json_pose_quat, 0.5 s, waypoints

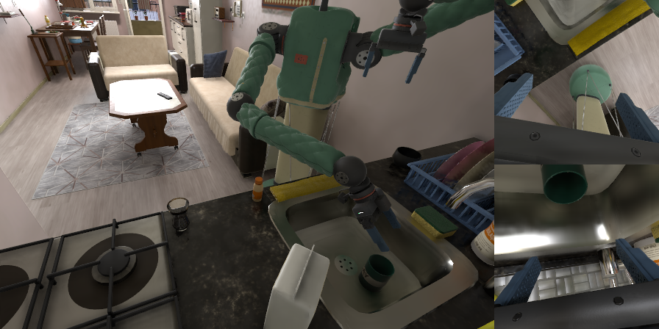R 867 427 971, 26 72 -65, -94 33 0, 99. L 564 308 1317, 0 0 -100, 0 -100 0, 110. Camera 1418 204 1486, -76 -30 -58, -40 92 5
{"right": {"position": [0.867, 0.427, 0.971], "rotation": [0.344, -0.524, 0.741, 0.243], "gripper": 0.099}, "left": {"position": [0.564, 0.308, 1.317], "rotation": [0.000, 1.000, 0.001, -0.001], "gripper": 0.110}}

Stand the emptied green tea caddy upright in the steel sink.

{"done": true}
